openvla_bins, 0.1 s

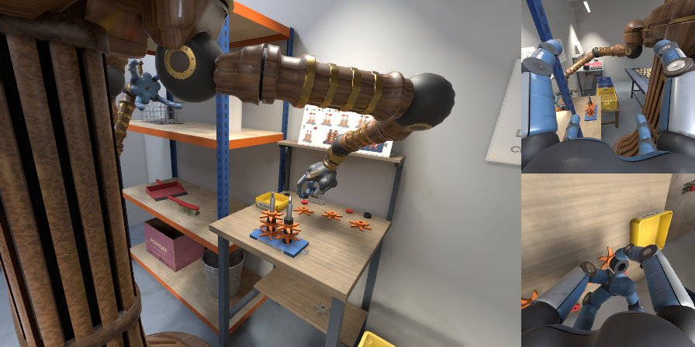R 213 105 1047, -33 75 57, 10 -58 81, 0, tips 0 22 146, 32 -1 179, -1 32 179, 28 1 108. L -405 -344 940, 73 17 -66, -50 -52 -69, 195, tips 0 110 179, 110 0 179, 0 -110 179, -110 0 179. Base. Camera 495, 4 -96 -28

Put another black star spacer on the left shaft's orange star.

118 121 113 129 113 123 0 128 128 128 128 128 128 128 128 128 128 128 128 128 128 128 128 128 128 255 128 128 128 128 128 128 128 128 128 128 128 128 128 128 128
